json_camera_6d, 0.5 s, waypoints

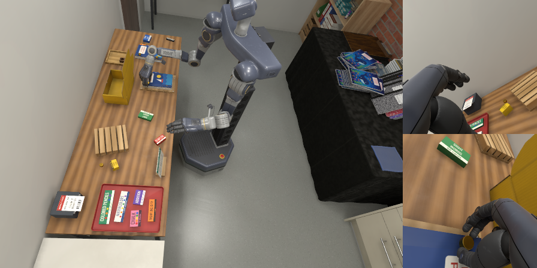R -397 -382 1666, -14 52 84, -37 76 -53, 23, tips 16 29 124, 24 69 125, 6 66 124, -10 40 65, -22 39 58. L -122 -21 1167, -68 43 59, 72 29 63, 96, tips 15 12 123, 21 -106 124, 4 -106 125, -13 -107 122, -28 -104 102. Base. Camera 1322, 14 -51 -85
{"right": {"position": [-0.397, -0.382, 1.666], "rotation": [0.918, 0.388, -0.084, -0.371, 0.762, -0.531], "gripper": 0.023, "thumb": [0.016, 0.029, 0.124], "index": [0.024, 0.069, 0.125], "middle": [0.006, 0.066, 0.124], "ring": [-0.010, 0.040, 0.065], "little": [-0.022, 0.039, 0.058]}, "left": {"position": [-0.122, -0.021, 1.167], "rotation": [-0.102, -0.856, 0.506, 0.724, 0.285, 0.629], "gripper": 0.096, "thumb": [0.015, 0.012, 0.123], "index": [0.021, -0.106, 0.124], "middle": [0.004, -0.106, 0.125], "ring": [-0.013, -0.107, 0.122], "little": [-0.028, -0.104, 0.102]}, "base": [0.000, 0.000, 0.000]}

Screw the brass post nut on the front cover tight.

{"right": {"position": [-0.398, -0.383, 1.666], "rotation": [0.924, -0.240, 0.299, 0.358, 0.819, -0.449], "gripper": 0.032, "thumb": [0.013, 0.022, 0.125], "index": [0.024, 0.069, 0.125], "middle": [0.006, 0.069, 0.125], "ring": [-0.010, 0.040, 0.066], "little": [-0.021, 0.039, 0.060]}, "left": {"position": [-0.123, -0.021, 1.167], "rotation": [-0.103, -0.856, 0.507, 0.724, 0.285, 0.628], "gripper": 0.096, "thumb": [0.015, 0.012, 0.123], "index": [0.021, -0.106, 0.124], "middle": [0.004, -0.106, 0.125], "ring": [-0.013, -0.107, 0.122], "little": [-0.028, -0.104, 0.102]}, "base": [0.000, 0.000, 0.000]}
